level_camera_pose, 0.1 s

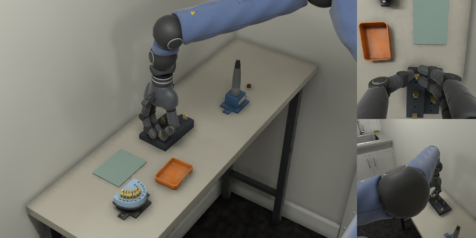R -59 1066 1297, -6 100 -5, -78 -1 62, 7, tips 0 -16 176, 15 12 177, -15 15 178. Base. Camera 1126, 0 62 79, 100 0 0
R485767574494600495422499562007t500500500i500500500m500500500 B500500500

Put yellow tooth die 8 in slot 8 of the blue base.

R485766574494600495422499562004t500502500i500501500m500497499
